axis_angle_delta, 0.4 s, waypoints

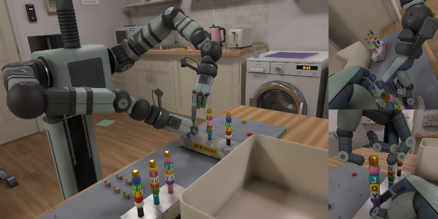R 541 105 67, -6 74 -67, 100 8 0, 2, tips 13 29 104, 13 49 105, 6 38 52, -8 36 47. L 544 109 141, -23 -13 -96, -53 85 1, 17, tips 14 -18 90, 14 -60 92, 5 -37 60, -8 -34 54. Base. Camera 1003 -509 410, -65 69 -32, 74 67 -8

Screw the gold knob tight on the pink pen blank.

right position: 0.0 0.1 0.0; gripper: 0.0; thumb: 0.2 1.0 -0.3; index: 0.1 -0.8 -0.3; middle: 0.0 0.0 0.0; ring: 0.0 0.0 0.1
left position: 0.0 0.0 0.3; rotation: 0.00 0.01 1.00 8.8; gripper: 1.7; thumb: 0.0 0.0 0.0; index: 0.0 0.0 0.0; middle: 0.0 0.0 0.1; ring: 0.0 0.0 0.1
